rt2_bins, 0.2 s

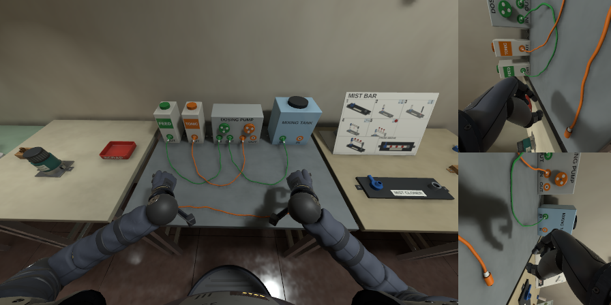R 421 -282 84, 20 -71 -67, 96 27 0, 12, tips 15 28 125, 15 66 125, 7 44 74, -10 40 66, -21 39 59. L 421 265 78, 20 72 -67, -96 26 0, 11, tips 15 -28 124, 15 -65 125, 7 -43 74, -10 -40 66, -21 -39 60. Base. Head 0 47. Camera 130 0 589, 68 0 -73, 0 -100 0

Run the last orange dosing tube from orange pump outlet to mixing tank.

0 105 129 125 127 126 101 224 128 128 128 128 128 128 128 128 128 128 128 128 128 128 128 109 147 125 129 127 150 226 128 128 128 128 128 128 128 128 128 128 128 128 128 128 128 128 128 128 128 128
